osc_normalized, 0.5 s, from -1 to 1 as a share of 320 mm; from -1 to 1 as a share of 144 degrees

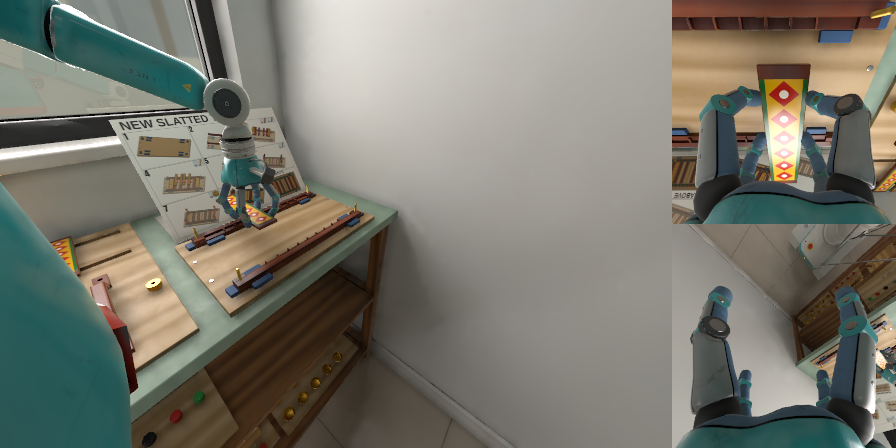R 444 -61 394, 0 0 -100, 0 100 0, 126, tips 0 -73 123, 72 0 123, 0 72 123, -72 0 123. L 340 480 92, -1 0 -100, -71 -71 0, 60, tips 0 37 123, 37 0 122, 0 -37 123, -37 0 123. Base. Head 42 32. Camera 143 60 331, 63 57 -53, 67 -74 0

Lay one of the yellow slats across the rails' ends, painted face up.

[0.001, 0.000, 0.000, 0.000, 0.000, 0.000, -1.00, 0.000, 0.000, 0.000, 0.000, 0.000, 0.000, 0.000, 0.000, 0.000, 0.000, 0.000, 0.000, 0.079, -0.015, -0.001, 0.000, 0.000, 0.000, 0.28, 0.000, 0.000, 0.000, 0.000, 0.000, 0.000, 0.000, 0.000, 0.000, 0.000, 0.000, 0.000, 0.000, 0.000, 0.000, 0.000, 0.000]
